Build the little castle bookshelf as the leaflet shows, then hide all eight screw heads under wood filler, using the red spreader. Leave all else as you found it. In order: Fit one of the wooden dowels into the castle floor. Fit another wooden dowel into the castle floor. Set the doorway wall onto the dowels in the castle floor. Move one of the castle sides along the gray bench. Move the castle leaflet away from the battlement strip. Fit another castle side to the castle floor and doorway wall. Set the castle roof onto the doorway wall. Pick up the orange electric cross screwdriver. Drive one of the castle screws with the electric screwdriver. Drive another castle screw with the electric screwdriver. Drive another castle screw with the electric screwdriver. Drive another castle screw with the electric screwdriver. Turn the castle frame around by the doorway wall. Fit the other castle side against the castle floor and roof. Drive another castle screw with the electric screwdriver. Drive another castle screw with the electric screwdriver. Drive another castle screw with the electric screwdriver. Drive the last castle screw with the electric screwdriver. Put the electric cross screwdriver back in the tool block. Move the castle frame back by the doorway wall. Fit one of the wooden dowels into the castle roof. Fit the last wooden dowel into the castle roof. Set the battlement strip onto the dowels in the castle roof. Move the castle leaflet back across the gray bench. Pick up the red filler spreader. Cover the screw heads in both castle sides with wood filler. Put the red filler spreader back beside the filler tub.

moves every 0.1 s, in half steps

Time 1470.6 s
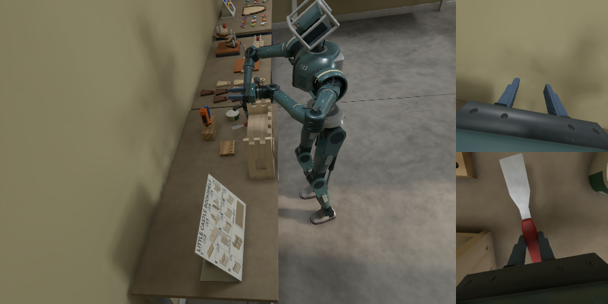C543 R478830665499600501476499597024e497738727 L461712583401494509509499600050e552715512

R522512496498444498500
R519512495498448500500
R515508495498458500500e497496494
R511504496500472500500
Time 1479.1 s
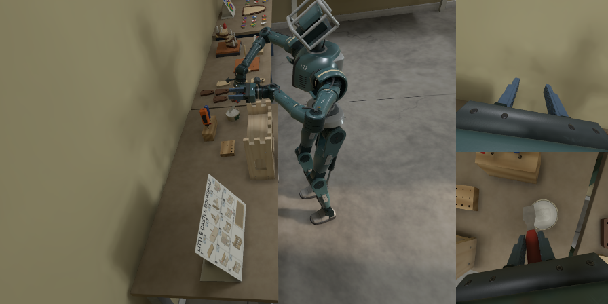C543 R461804702474596488470504595025e523725760 L461712583401494509509499600050e552715512

R489488532514512473500
R493492521511510480500
R498496513506506489500
Re493490493
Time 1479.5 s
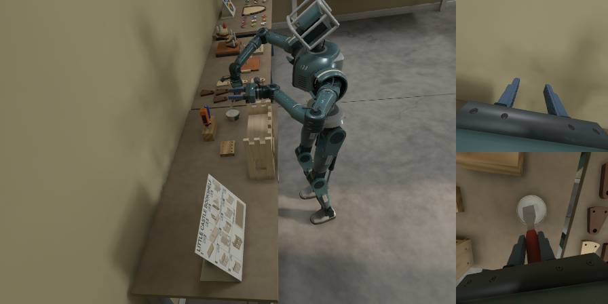C543 R459802707489599496477501597025e519724756 L461712583401494509509499600050e552715512

hold
hold
hold
R498512502
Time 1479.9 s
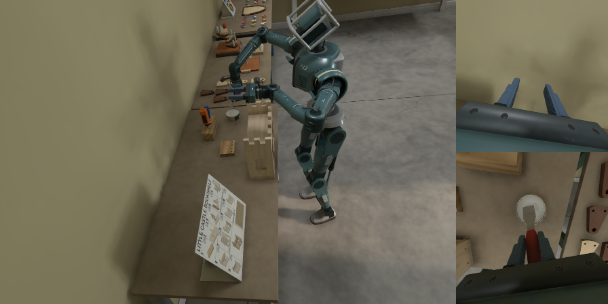C543 R459802707489599497477501597025e518723756 L461712583401494509509499600050e552715512

R499526504
R501540504
R505544503
R509534503
